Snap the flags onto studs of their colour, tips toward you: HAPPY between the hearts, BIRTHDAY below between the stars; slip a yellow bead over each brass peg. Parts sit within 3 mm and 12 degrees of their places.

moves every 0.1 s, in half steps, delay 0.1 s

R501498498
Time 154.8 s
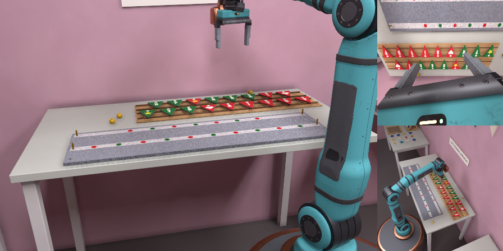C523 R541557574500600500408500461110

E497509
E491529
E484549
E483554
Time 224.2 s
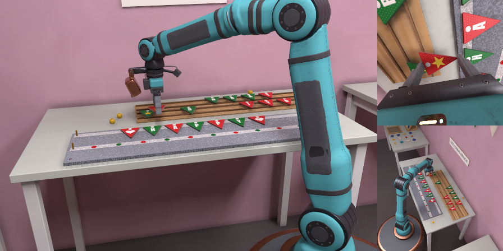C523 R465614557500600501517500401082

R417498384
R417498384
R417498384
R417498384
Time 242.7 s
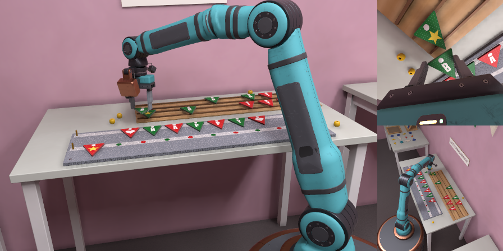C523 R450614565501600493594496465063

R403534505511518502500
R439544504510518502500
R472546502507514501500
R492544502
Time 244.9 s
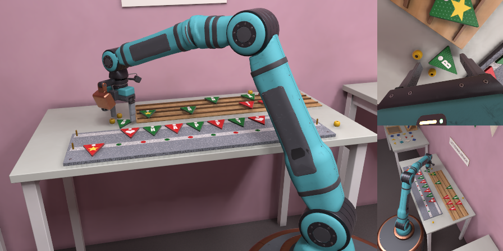C523 R434623567500600500579500438093

R502470496500546500500
R503470494500546500500
R503470494501546501500
R503472492502546501500
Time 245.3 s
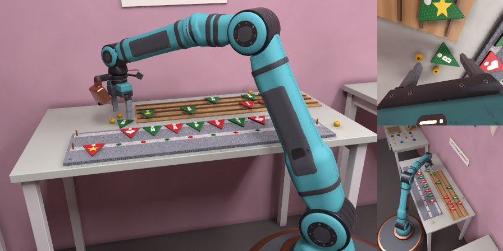C523 R433619566501600500562500422093

R502474490500546500500
R503478483500546500500
R504484479500546500500
R504490476500546500500
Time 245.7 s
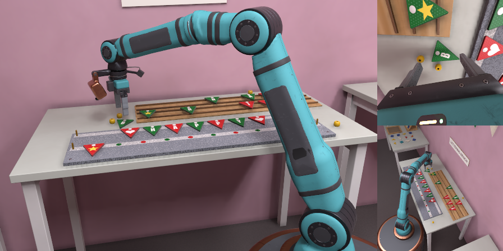C523 R434615564500600500537500407093

R504498476499546502500
R504506478499546502500
R504510482500546500500
R504512488500544500500
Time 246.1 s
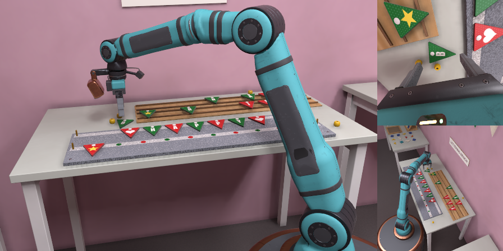C523 R434615561500600500514500401093

R502510494500536500500
hold
R502500498500510500500
hold
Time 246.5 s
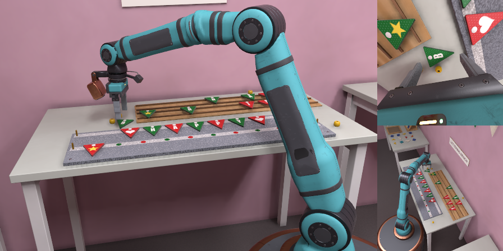C523 R434617560500600500492500400093

hold
hold
R502524500
R502548500
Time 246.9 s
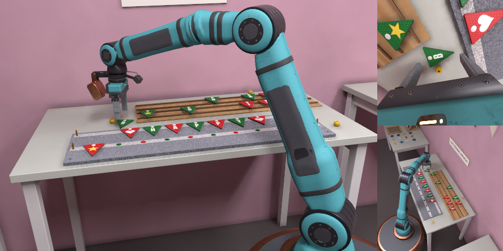C523 R434617560500600500491500400093

R504558500
R504546500
R504524498
hold
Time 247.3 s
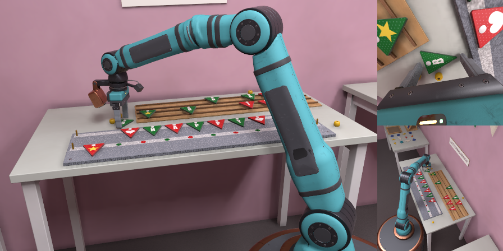C523 R434626560500600500491500400093

hold
R502498500500500502460
R502498500500500502460
R502496500500500500460
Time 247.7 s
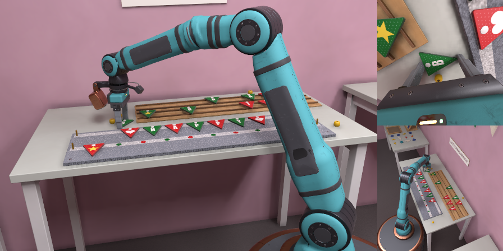C523 R434627560500600500491500400082

R502496500500500500490
R502494500500500500490
R502476498500500500490
R503454492
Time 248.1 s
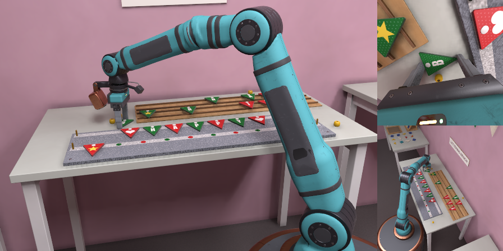C523 R434626560500600500491500400082

R505434465502496500500
R510426435500492500500
R514440399500488500500
R517462374500486500500
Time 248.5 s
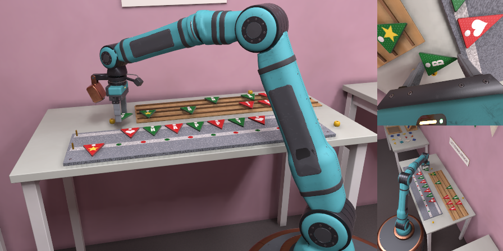C523 R435617554500600500494500400082

R519482361500484500500
R520492355500484500500
R519496354498484500500
R518498354498484500500
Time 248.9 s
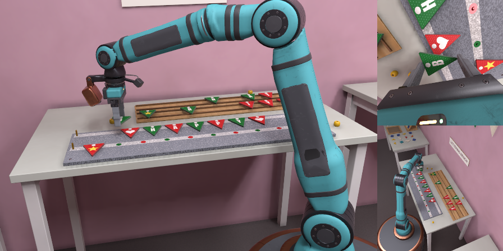C523 R438614528500600501504501400082

R518500355498484502500
R519506361500484502500
R516518387500486500500
R513526421498486500500
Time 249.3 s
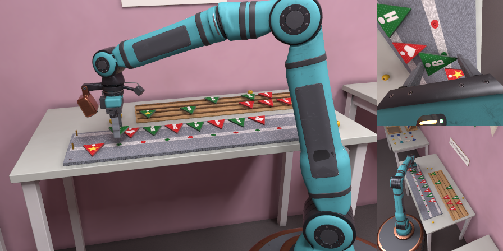C523 R440615506500600501513501401082

R508524457498490500500
hold
hold
hold
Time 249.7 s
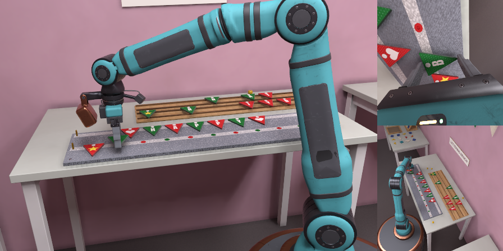C523 R441619501500600500517500402082

hold
R502510498
R502520498
R502526498
R500524500
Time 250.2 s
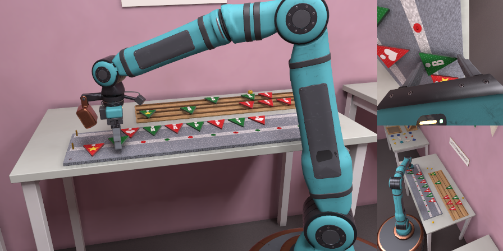C523 R441621500500600500517500402082

R502526500498500500500
R502526498496500499500
R502520498
R502518498
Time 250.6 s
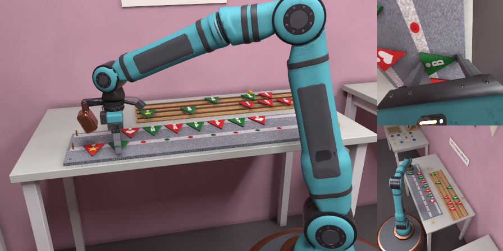C523 R441624500500600500517500402082

R502506498498500500500
R502496498500500500500
R502494498502500500500
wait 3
R502494498502500500511
hold
